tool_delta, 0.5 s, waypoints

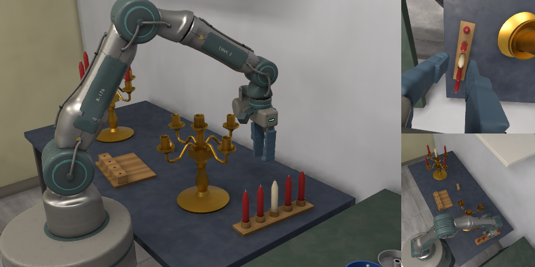R 147 604 1273, -1 100 1, -43 -1 90, 36. Base. Camera 841, -2 39 92, 100 5 0

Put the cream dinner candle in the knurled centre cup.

R454504574501499500500 B500500500
